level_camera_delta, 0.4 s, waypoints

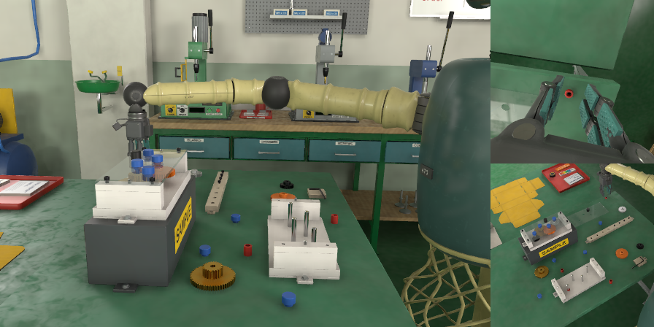R -362 370 1461, 1 100 1, 18 -1 98, 40. Base. Camera 1271, 0 25 97, 100 -2 0

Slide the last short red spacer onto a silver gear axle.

R501532497500499500494 B500500500
